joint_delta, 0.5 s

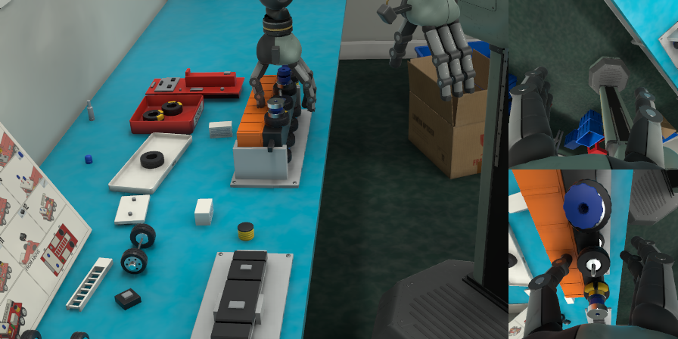R joints 117 37 -121 122 -67 10 29, 446 -178 130, 1 0 -100, -79 61 -1, 76, tips 0 -43 149, 23 64 149, 0 51 151, -23 65 148. L joints -27 137 50 124 -74 39 -109, 420 243 318, 0 0 -100, 0 -100 0, 126, tips 0 76 145, 23 -74 147, 0 -74 147, -23 -74 147. Torso joints 687. Base. Camera 1194 1143 808, -40 -78 -49, -87 49 -7

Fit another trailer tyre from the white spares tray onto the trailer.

R495501497497502500496550t500464494i500538480m500524496r500537481 L501499500501500500500500 B500500500
